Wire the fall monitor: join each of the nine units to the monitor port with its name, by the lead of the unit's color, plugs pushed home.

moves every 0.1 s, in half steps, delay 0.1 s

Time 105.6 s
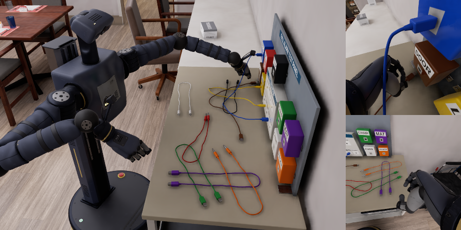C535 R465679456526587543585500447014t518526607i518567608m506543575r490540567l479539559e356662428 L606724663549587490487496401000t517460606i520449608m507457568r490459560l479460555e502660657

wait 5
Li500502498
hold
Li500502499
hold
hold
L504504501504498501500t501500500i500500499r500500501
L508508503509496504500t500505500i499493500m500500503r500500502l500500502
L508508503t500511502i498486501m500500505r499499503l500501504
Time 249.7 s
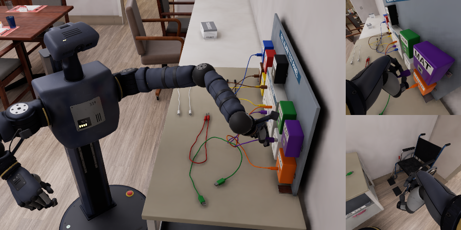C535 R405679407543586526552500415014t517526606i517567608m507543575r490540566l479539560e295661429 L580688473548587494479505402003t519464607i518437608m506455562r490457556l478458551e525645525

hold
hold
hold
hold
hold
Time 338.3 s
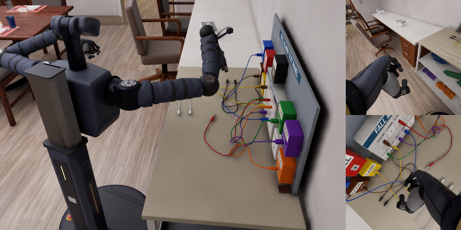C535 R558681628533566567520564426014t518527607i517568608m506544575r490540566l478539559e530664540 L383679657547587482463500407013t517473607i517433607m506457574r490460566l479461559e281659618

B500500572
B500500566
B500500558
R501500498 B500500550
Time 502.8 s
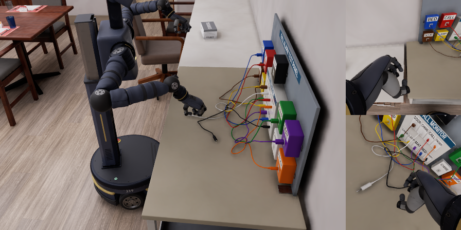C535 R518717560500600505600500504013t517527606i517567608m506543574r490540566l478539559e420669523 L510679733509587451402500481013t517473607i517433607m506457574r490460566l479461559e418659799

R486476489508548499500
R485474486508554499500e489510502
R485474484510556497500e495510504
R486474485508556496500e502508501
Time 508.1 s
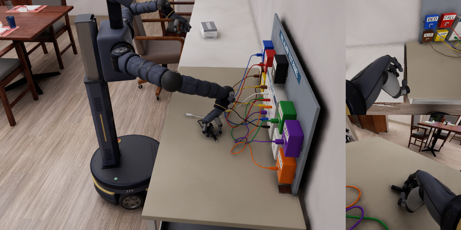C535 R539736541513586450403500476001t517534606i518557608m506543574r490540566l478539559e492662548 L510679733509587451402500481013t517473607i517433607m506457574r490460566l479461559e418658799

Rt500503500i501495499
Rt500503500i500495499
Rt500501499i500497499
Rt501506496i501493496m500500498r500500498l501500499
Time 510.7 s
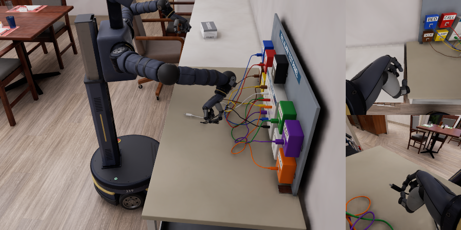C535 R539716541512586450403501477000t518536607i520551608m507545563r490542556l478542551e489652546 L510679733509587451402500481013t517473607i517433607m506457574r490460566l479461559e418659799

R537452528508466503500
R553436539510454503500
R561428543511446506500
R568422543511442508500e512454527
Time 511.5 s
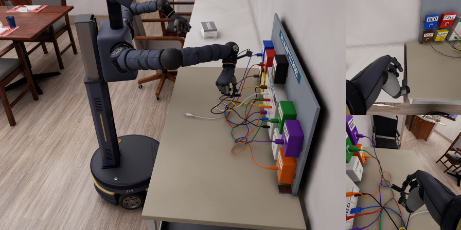C535 R563689558529593479440500420000t518536607i520551608m507545563r490542556l478542551e493639554 L510679733509587451402500481013t517473607i517433607m506457574r490460566l479461559e418659799

R574428541506444512500t501507496
R576440532504446511500t501509496i502492495
R576454522503452510500t501510495i502491494
R568474509502470507500t501511494i502490493
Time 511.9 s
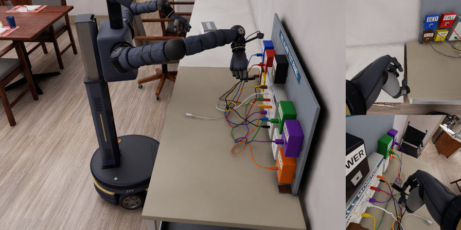C535 R579674567525597494477500403000t518536607i519551608m507545563r490543556l478542551e498633563 L510679733509587451402500481013t517473607i517433607m506457574r490460566l479461559e418659799

R557492497500488503500t501512493i502489492
R538502496500496500500t502514492i503488491
R520502497
R507500498t501512494i502489493
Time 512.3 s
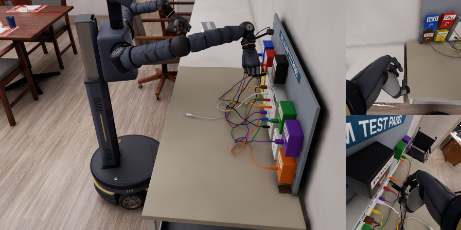C535 R590672568523597497487500401000t517536606i519551608m507545563r490543556l478542551e503633573 L510679733509587451402500481013t517473607i517433607m506457574r490460566l479461559e418659799

R502500497t501508496i502492495m500500499
Rt501506497i502494496
hold
Ri501493496
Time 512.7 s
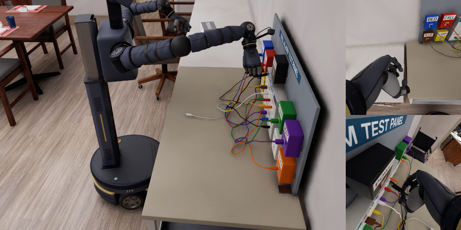C535 R590672567524597497487500401000t518536607i521551608m507545562r490543556l478542551e504634574 L510679733509587451402500481013t517473607i517433607m506457574r490460566l479461559e418659799

hold
hold
hold
hold
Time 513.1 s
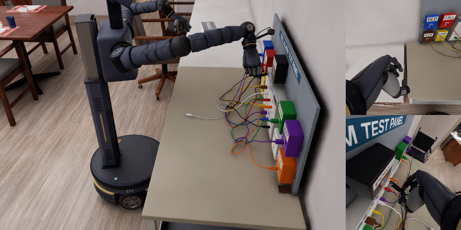C535 R590672567524597497487500401000t517536607i519551608m507545562r490543556l478542551e504634574 L510679733509587451402500481013t517473607i517433607m506457574r490460566l479461559e418659799

R498500499
hold
hold
hold
R506500502
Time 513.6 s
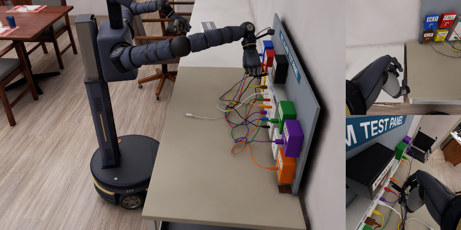C535 R590672567524597497487500401000t517536607i519551608m507545562r490543556l478542551e504634574 L510679733509587451402500481013t517473607i517433607m506457574r490460566l479461559e418659799

R514500505
R514500505
R510498503
R506498499
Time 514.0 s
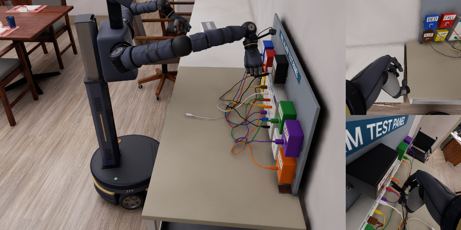C535 R592672568524597497487500401000t517536607i519551608m507545562r490543556l478542551e505635577 L510679733509587451402500481013t517473607i517433607m506457574r490460566l479461559e418659799

hold
hold
hold
R503498500
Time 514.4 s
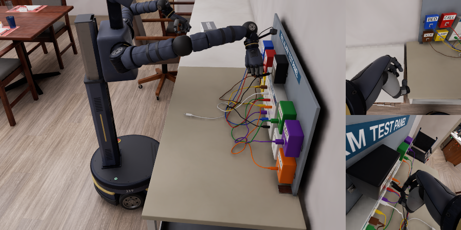C535 R593672568524597497487500401000t517536607i519551608m507545562r490543556l478542551e506635578 L510679733509587451402500481013t517473607i517433607m506457574r490460566l479461559e418659799

R507498500
R507498500
R507498500
R506498499
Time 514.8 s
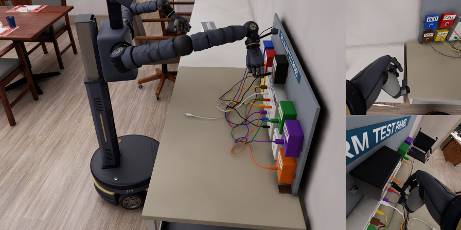C535 R594672568524597497487500401000t517536607i519551608m507545562r490543556l478542551e507635580 L510679733509587451402500481013t517473607i517433607m506457574r490460566l479461559e418659799

R504498498
R501496498498500496500
R500494500498500493500t501508496i502492495m500500501
R498492499497500490500t501510495i502491494
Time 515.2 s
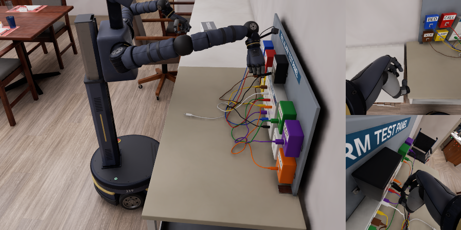C535 R595671567525597496487500401000t517536607i519551609m507545562r490543556l478542551e507636581 L510679733509587451402500481013t517473607i517433607m506457574r490460566l479461559e418659799

R498492499500500487500t501511494i502490493
R500490500499500484500t502512493i503489492
R500490500498500483500t503513492i503487491
R500490500498500483500t503514492i503487490
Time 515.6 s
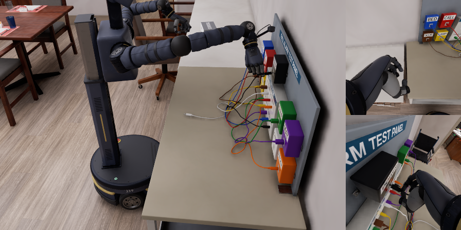C535 R595669567534594495487500401000t516536607i519552609m507545563r490543556l478542551e504634575 L510679733509587451402500481013t517473607i517433607m506457574r490460566l479461559e418659799

R500490500499500484500
R501490498500500487500
R503492500500500490500
R502496501499500494500
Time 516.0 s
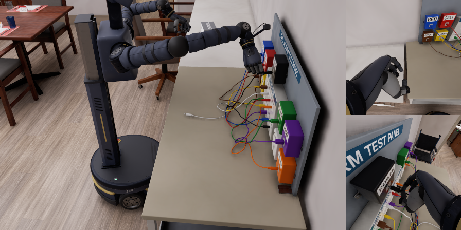C535 R595668567544590494487500401000t516536607i519552609m507545563r490543556l478542551e501632570 L509679733509587451402500481013t517473607i517433607m506457574r490460566l479461559e418659799

hold
hold
hold
R503498502t503517489i504484487r500500501
R506498505t505527480i506476477m500499501l500500501
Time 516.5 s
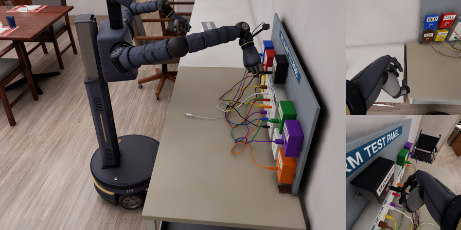C535 R595667567545589494487500401000t516536607i519552609m507545563r490543556l478542551e501632569 L510679733509587451402500481013t517473607i517433607m506457574r490460566l479461559e418659799

R508498506t507533471i508471468
R511498506
R515500504i509470466m500501499r500500499
R518502503t508530472i510467465l500500499
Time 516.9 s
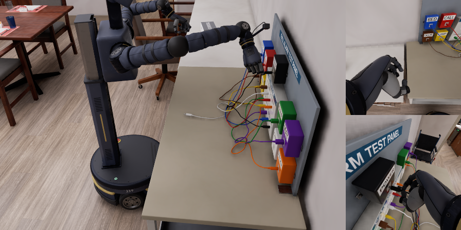C535 R595667567545589494486500401000t516540606i518555610m507544564r490543557l478542552e501632570 L509679733509587451402500481013t517473607i517433607m506457574r490460566l479461559e418659799

R514504501t507524478i509469470
R508502499i508470473
R507500498
R508500499i508471474
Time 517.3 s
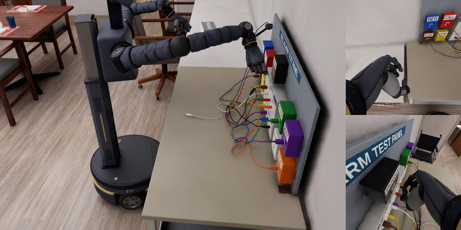C535 R599668568545589494487500401000t517545603i519553606m507545563r490543556l478542551e503633573 L510679734509587451402500481013t517473607i517433607m506457574r490460566l479461559e418659799

R510502500t507524477
R508502499
Rt506521481i507474478m500501498r499501498l500501499
Rt505517485i506477482m500501497l500501498
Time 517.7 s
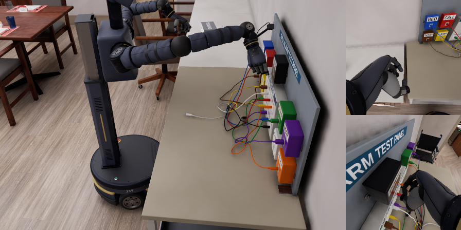C535 R600668567545589494487500401000t517545603i519552606m507545563r490543556l478542551e504634575 L510679734509587451402500481013t517473607i517433607m506457574r490460566l479461559e418659799

Rt504513488i505480486r500501498
R500500500t503510491i504485489m500501498r500501498l500501498
R496500502t503508492i504489491m500501498
R469500504t502502496i502497495m500499502r500499501l500499501
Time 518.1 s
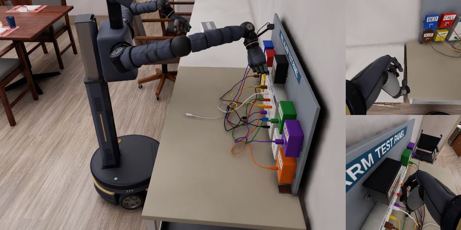C535 R600668567545589494487500401000t517542603i520550606m507547560r490544554l477543549e504634575 L510679733509587451402500481013t517473607i517433607m506457574r490460566l479461559e418659799

R438500506t501491501i500510501m500497507r500498506l501497506
R410502507500504503500t500483504i499520504m500496511r500497508l502497507e450476430
R394508505501506506500t499483505i497519504m500499511r500498511l502497509
R391528496503510510500t499490502i498511502m499500508l501499506
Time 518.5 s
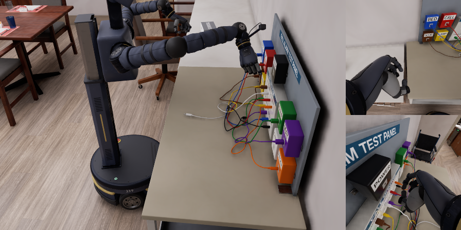C535 R589668569545589493486500401002t518534604i521559607m507543566r490541559l478540553e497631564 L510679733509587451402500481013t517473607i517433607m506457574r490460566l479461559e418659799

R399550482503512512500t500498500i498502500
R416574462503514512500t500501500m500500502
R431590449503514512500i499498499l500500501
R439596445503514512500t500501500
